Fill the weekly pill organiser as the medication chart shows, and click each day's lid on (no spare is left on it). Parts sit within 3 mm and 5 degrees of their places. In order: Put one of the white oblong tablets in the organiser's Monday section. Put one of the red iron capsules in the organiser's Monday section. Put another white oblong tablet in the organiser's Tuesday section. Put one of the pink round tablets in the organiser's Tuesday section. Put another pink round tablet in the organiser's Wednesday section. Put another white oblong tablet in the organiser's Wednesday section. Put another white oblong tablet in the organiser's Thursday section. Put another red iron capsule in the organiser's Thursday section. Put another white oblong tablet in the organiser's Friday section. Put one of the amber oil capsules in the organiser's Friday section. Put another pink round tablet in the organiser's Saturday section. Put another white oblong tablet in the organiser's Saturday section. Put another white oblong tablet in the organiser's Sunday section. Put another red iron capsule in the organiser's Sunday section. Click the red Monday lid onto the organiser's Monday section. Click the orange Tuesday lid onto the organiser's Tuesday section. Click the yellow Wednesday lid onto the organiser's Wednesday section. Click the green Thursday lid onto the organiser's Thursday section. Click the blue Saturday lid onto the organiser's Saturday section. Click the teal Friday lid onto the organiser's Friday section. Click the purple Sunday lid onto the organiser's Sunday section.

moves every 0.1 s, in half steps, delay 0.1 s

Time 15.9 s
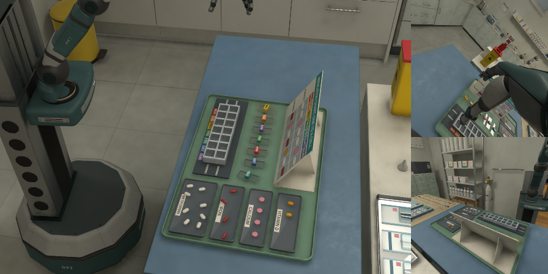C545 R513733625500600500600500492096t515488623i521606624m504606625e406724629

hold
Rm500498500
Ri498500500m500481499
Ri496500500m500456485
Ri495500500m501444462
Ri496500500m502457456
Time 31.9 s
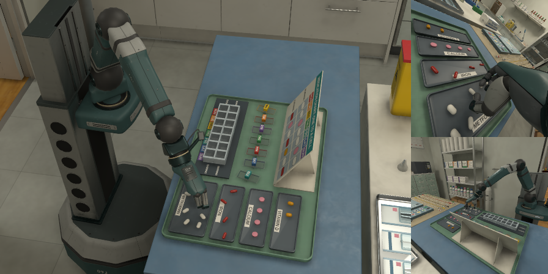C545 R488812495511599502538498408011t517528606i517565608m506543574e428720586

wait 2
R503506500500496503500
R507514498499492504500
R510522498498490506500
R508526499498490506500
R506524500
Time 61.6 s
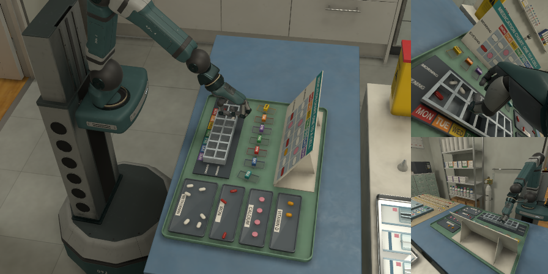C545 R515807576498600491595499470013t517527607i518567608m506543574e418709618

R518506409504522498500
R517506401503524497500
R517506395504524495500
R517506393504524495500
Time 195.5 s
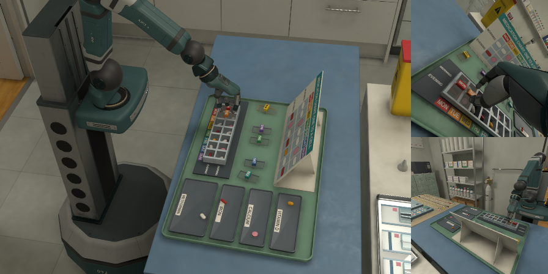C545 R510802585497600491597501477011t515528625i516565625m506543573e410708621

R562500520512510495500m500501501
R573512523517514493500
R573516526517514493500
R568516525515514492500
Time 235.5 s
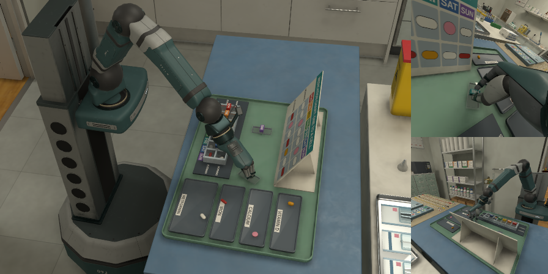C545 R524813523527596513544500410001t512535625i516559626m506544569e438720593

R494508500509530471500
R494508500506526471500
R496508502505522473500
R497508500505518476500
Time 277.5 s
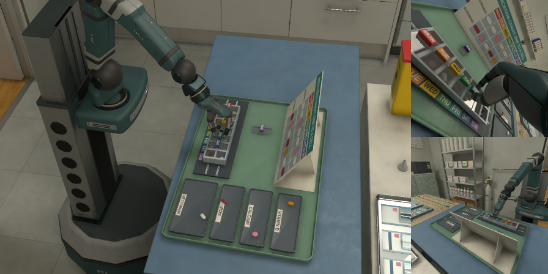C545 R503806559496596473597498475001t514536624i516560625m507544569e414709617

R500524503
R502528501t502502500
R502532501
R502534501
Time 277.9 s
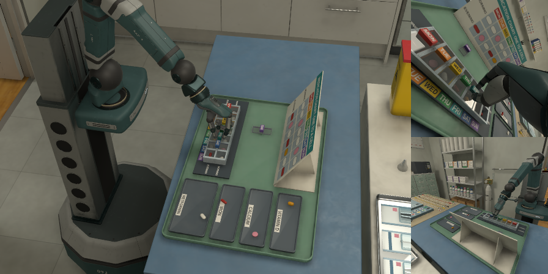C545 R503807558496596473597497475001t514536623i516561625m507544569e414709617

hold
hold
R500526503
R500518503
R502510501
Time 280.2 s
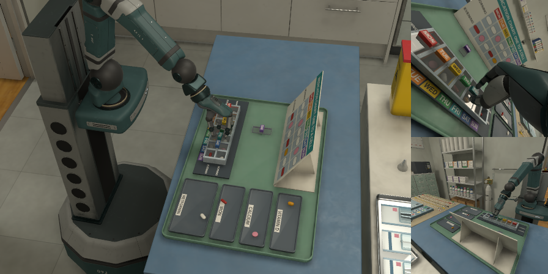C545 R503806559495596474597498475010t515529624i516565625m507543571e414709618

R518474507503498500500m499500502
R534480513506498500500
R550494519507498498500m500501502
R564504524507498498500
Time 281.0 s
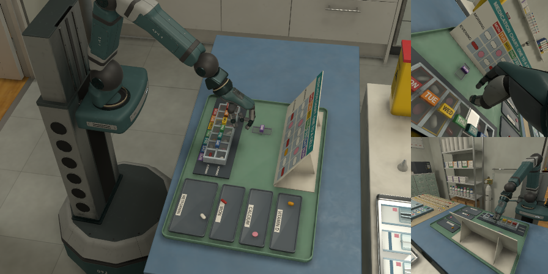C545 R524804567497599483597499477011t515529624i516565625m506544574e426711613

R554510523507500498500
R547510519506500500500
R538508517504500498500
R531506513504500498500
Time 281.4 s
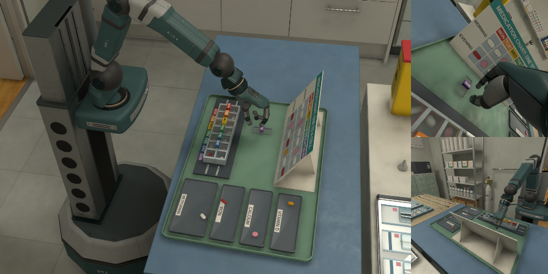C545 R533806570497599487597500477011t515529624i516565625m506544574e433713611

R521502510
hold
hold
hold
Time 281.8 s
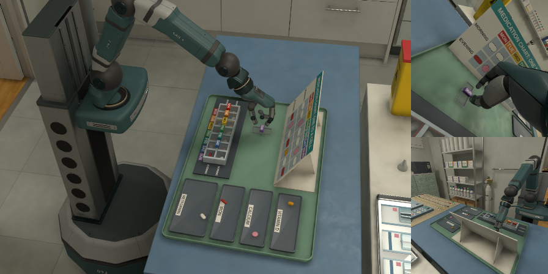C545 R537806572497599489597500477011t515529624i516565625m506544574e436715611

hold
hold
R500500500
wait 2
R504510501
R507522504
R507526504
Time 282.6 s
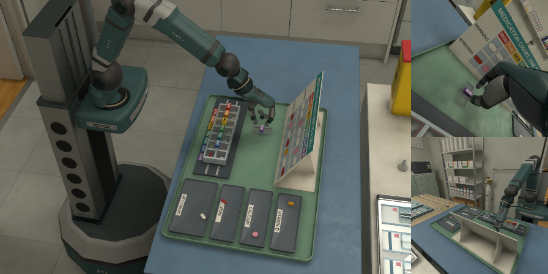C545 R537807572498599489597500477011t515529624i516565625m506544574e436715610

R504524501
R503520500
R502514501
hold
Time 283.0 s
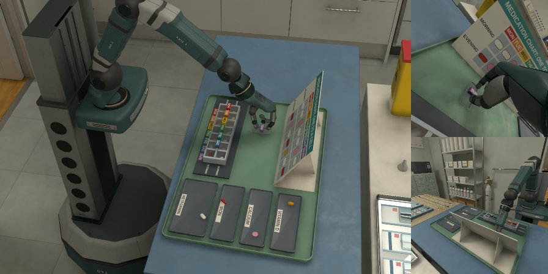C545 R538812573498599489597500477011t515529624i516565625m506544574e439716610

R500502500
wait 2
Rt500504500i500496500
hold
Rt500504500i500496500
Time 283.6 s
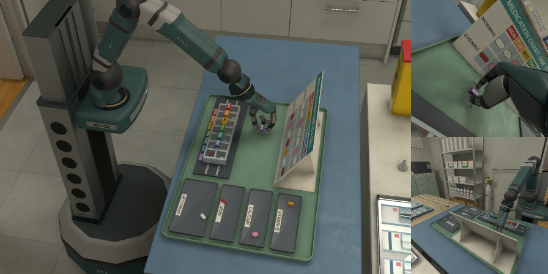C545 R538813573498599489597500477009t515530624i516564625m506544574e439716609

Rt500501500i500495500
Rt500499500i500495500
Ri500495500
Ri501494500
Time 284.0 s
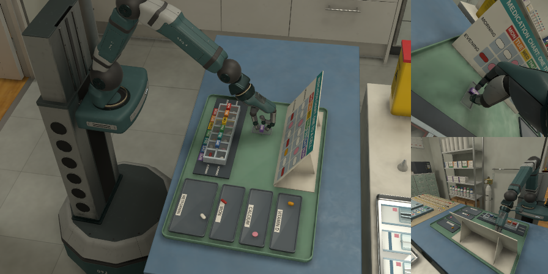C545 R538813573498599489597499477007t515531624i515561626m506544574e439716609

Ri501494500
Ri501493499
Rt500503500i501495499
Rt500506499i501495498m500500498
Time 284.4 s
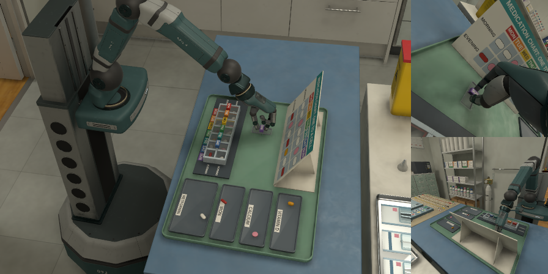C545 R539813573498599489597499477005t515530624i516556626m506544574e439716609

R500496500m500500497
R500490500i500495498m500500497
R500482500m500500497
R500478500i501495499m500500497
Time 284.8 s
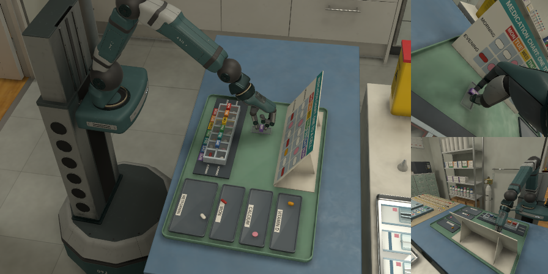C545 R538812573498599489597500477004t515531625i516555626m506544572e439716610

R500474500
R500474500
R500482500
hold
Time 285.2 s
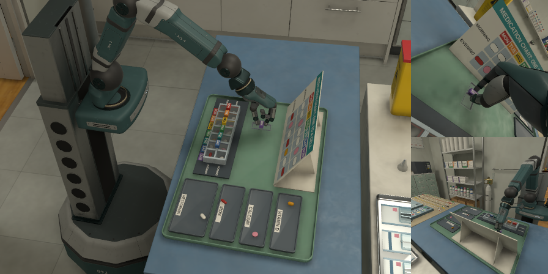C545 R538807573498599489597500477004t515531625i517555626m506544569e437715610

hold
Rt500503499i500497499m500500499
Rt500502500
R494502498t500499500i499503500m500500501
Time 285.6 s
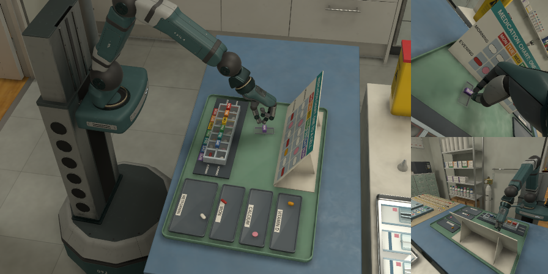C545 R538806573498599489597500477000t515536623i517550625m506544568e437715611

R490502496t500495501i499510501m500500504
R491500495t500493501i498515501m500500506
R497500497t500494501m500500502
Ri499508500m500500502
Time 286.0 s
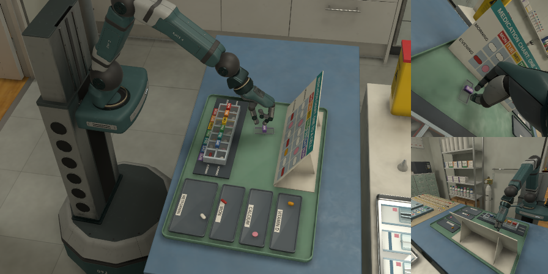C545 R537806572498599489597500477008t515530624i515562625m506544573e436715611

Rt500498500
hold
hold
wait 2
R502504501497496500500
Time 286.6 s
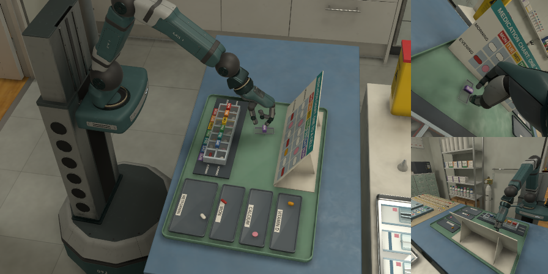C545 R537806572498599489597500477011t515529624i515565625m506544574e436715611

R506510502493490502500
R510514504490486502500
R513514503490484502500
R513516503490486502500
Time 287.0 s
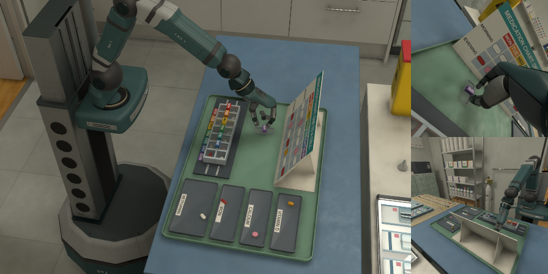C545 R539809572498598482599500486011t515529624i515565625m506544574e438716610

R510516504492488501500
R506518502494492500500
R502518501
R502514501
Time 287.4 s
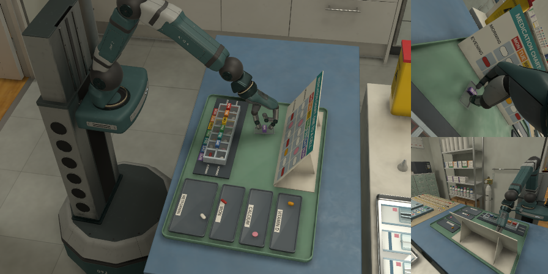C545 R540812573498598478600500492011t515529624i515565625m506544574e440716610

hold
hold
Rt500506500i500496500
hold
hold
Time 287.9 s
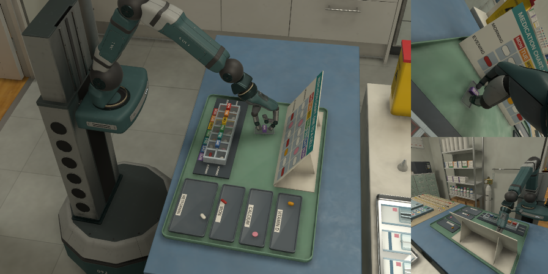C545 R540813573498598478600500492011t515528624i515565625m506544574e441717610

Rt501506500i501495500
Rt501500500i501495500
R500502500
Ri501495500
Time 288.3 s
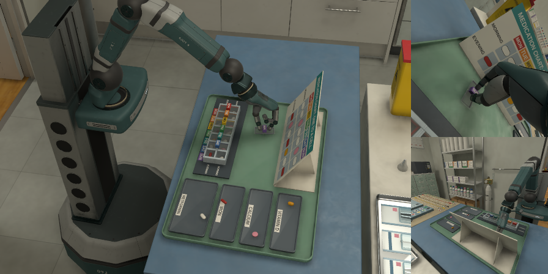C545 R540813573498598478600500492005t514533625i516560626m506544574e441717610

Ri500494500
hold
Ri501492499
Rt501506499i501494498
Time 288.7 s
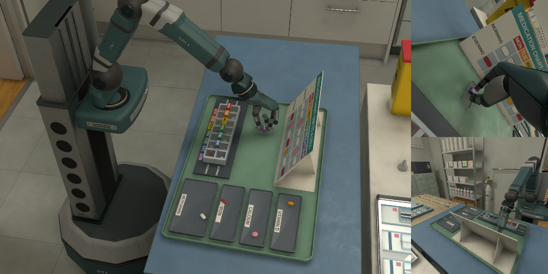C545 R541813573499598478600500492005t515531625i516557627m506544574e441717610

Ri501495498m500500497
Rt501507498i501496498
R498496499i501498498m500500497
R500490500t501507498m500500497
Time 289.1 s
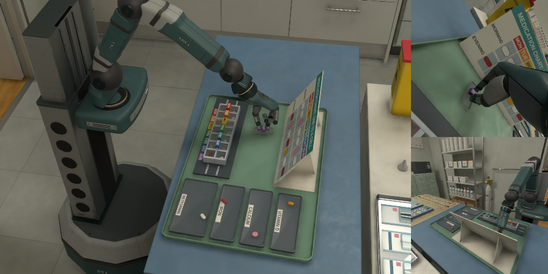C545 R540813573498598478600500492004t515530625i516554626m506544572e441717610

R500484500i500497498
R500480500
R500474500
R500472500
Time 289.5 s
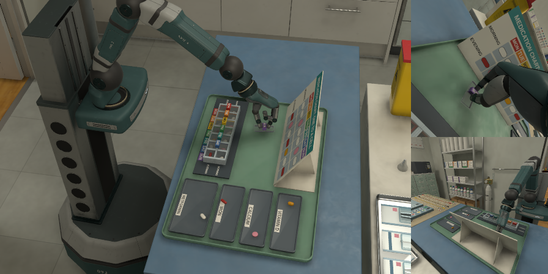C545 R540810573498598478600500492003t515532624i516557626m506544569e439716610

R500480500
hold
hold
hold
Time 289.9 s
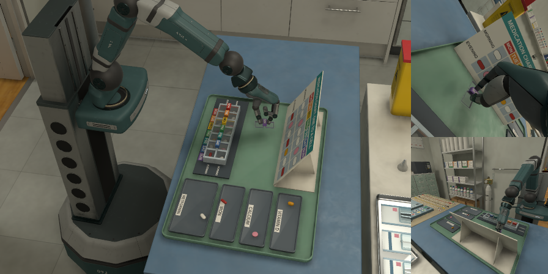C545 R540806573498598478600500492003t515532624i516557626m506544569e438715611

R485498490499500502500
R470494477499502504500
R456488465498504506500
R449486458496504507500
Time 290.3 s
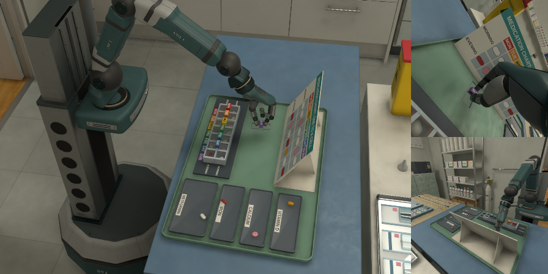C545 R536805570496597478600502491003t515532624i516557626m506544569e436715611

R438486449495504509500
R431484442493506508500
R425484440493508505500
R424484442492508503500
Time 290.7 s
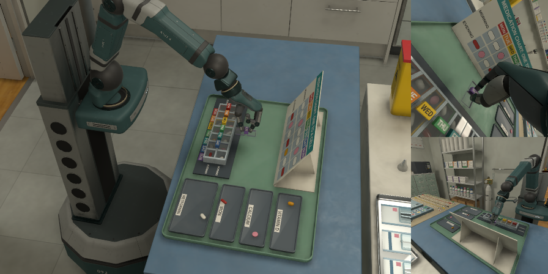C545 R521801558490596474599506487003t515532624i516557626m506544569e427712611

R427486444490508499500
R434490448488508495500
R442492454487506494500
R448494460487506494500
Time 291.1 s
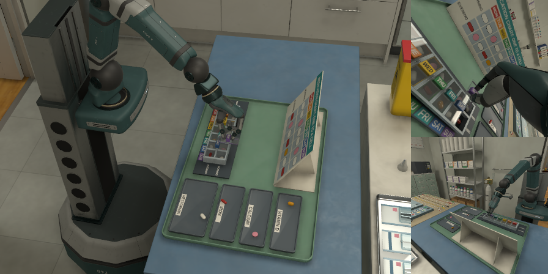C545 R509799548491594468598503481003t515532624i516557626m506544569e420710613

R457502468488506495500
R466510475493504496500
R479518484496502499500
R489518491
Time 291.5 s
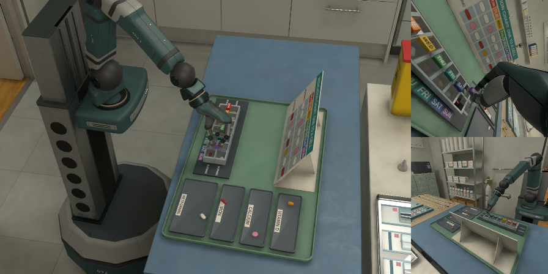C545 R501800542493592462598498478003t515532624i516557626m506544569e415709615

R495514496
R498506499500500500500
R498500499
hold
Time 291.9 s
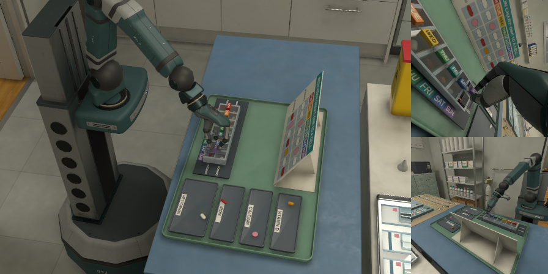C545 R500802542493592461598498478003t515532624i516557626m506544569e416709614

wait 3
R501506498
R501514498
R500516500
R500512500
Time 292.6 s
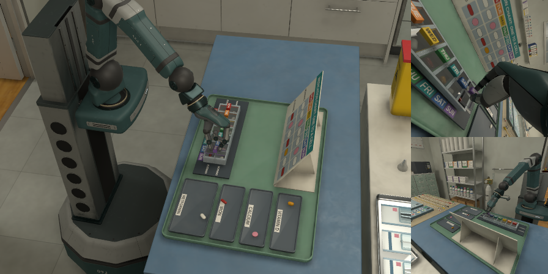C545 R500804541493592461598498478003t515532624i516557626m506544569e417709614

R500512497
R500514494
R500510494498500499500
hold
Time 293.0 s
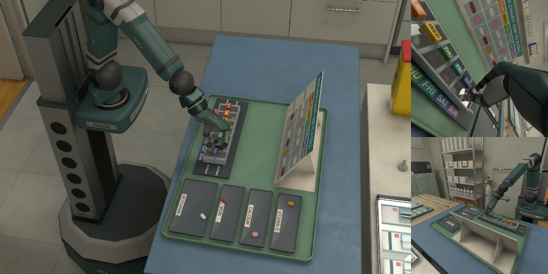C545 R500806541493592461597498478003t515532624i516556626m506544569e418710613

hold
R501514498
R501520498
R501524498502500501500
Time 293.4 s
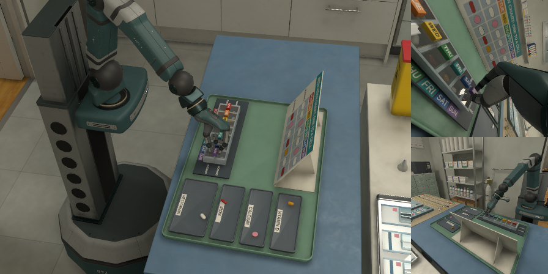C545 R500806541494591460597497478003t515532624i516556626m506544569e418710612

R501528498
R501532498
R501534498
hold
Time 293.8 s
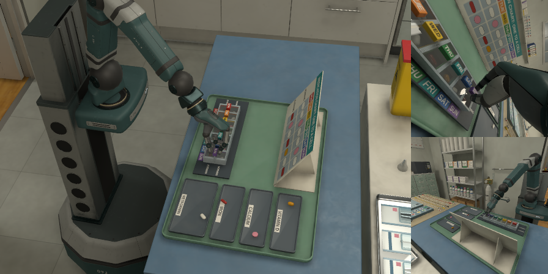C545 R500806541494591460597497477003t515532624i516556626m506544569e418710612

hold
R503526497
R501518498
R501512498
R501506498
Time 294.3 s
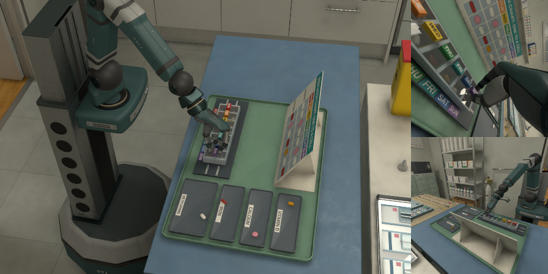C545 R500806541493592460597497477003t515532624i516556626m506544569e418710612

R501500498
R501498498
R501496498
hold
hold
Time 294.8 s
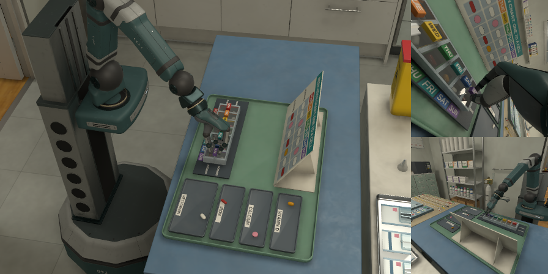C545 R500806541493592461597498478004t516531625i516556626m506544569e418710613

hold
Rt499503499i500498499
Rt500501500i500501500
Rt500498500i500502500
Rt500496500i499504500
Rt500490500i499513500m500500501
Rt499479500i499523500m500500502
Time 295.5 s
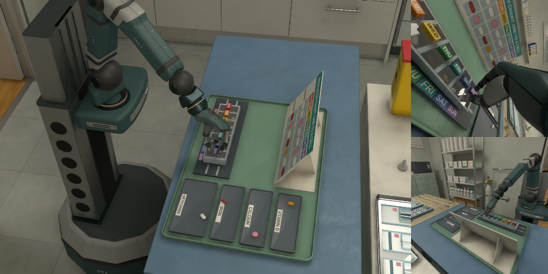C545 R500806541493592461597498478008t516528625i516558626m506544569e418710613

Rt499486500m500500502
Rm500500502
Rm500500504
hold
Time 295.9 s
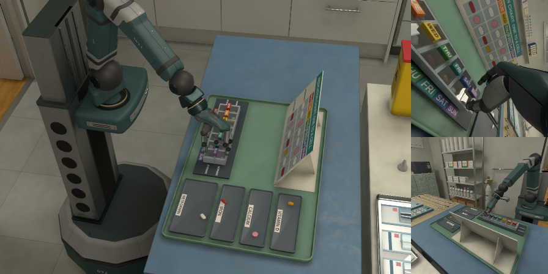C545 R500806541493592461597498478034t515513625i515580626m506544571e418710613

hold
hold
R500492500
R502478501502500501500
R508464507503498505500
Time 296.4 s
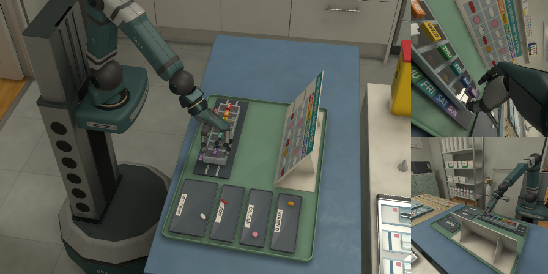C545 R500805541493592461597498478034t515513625i515580626m506544574e417709613

R515456516508494509500
R523452525512490516500
R531454532516488522500
R534458535516486524500
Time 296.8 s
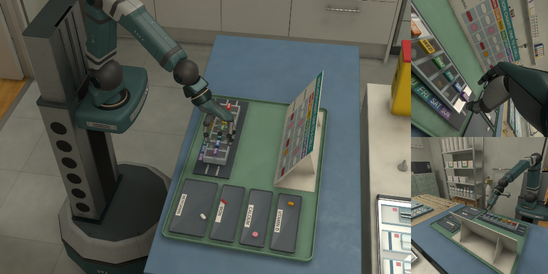C545 R503795545486593466598508483034t515513625i515580626m506544574e418710614

R532462533514488523500
R528468529513490519500
R523472525510492516500
R519478521509492514500
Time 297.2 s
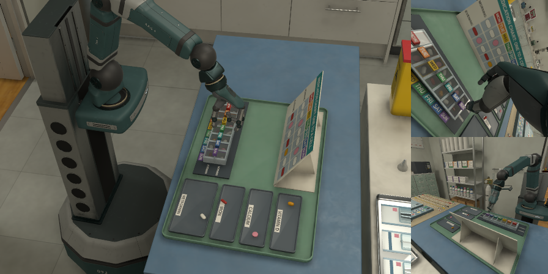C545 R509788551474593474597525493034t515513625i515580626m506544574e423711611

R515482516506494511500
R511490512505496507500
hold
R502500501
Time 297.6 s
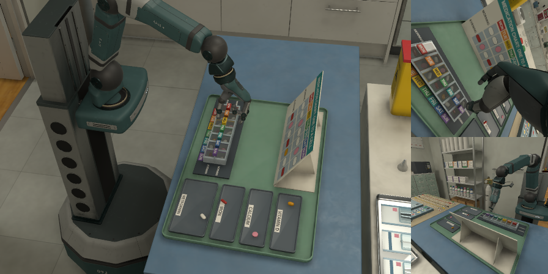C545 R511784555469592477595531498034t515513625i515580626m506544574e426712610

hold
hold
hold
hold
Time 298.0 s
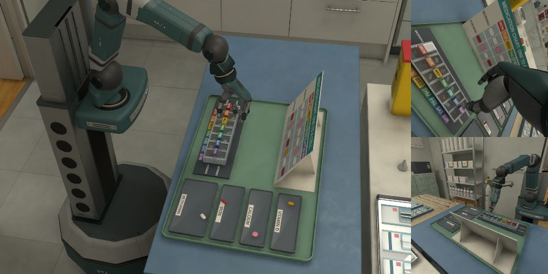C545 R512784555469592477595532498034t515513625i515580626m506544574e426712610

hold
hold
hold
hold
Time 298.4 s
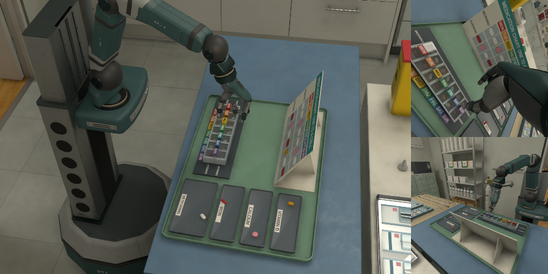C545 R512784555469592477595531498034t515513625i515580626m506544574e426712610

done
